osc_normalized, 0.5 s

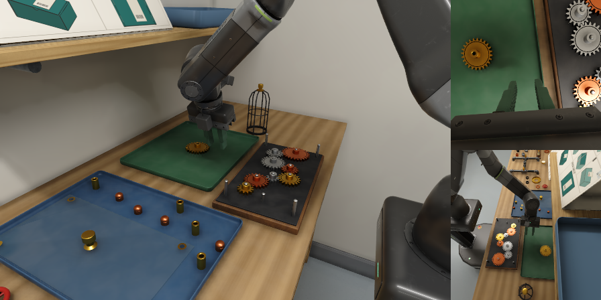R 586 -151 89, -2 -32 -95, -100 5 0, 30. Camera 263 483 428, 38 -81 -45, -90 -44 4

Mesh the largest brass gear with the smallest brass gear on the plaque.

[0.559, -0.378, -0.147, 0.118, -0.001, 0.066, 0.46]
